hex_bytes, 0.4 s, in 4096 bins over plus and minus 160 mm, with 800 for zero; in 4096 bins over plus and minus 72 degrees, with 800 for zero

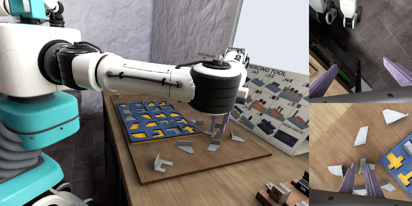R 262 304 568, 0 100 0, -86 0 51, 23. L -480 168 926, 0 100 1, -98 0 21, 128. Base. Camera 350, 3 36 93, 100 -8 0

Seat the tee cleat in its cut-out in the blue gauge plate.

8017FF87D800800800D11800800800800800800000800800800
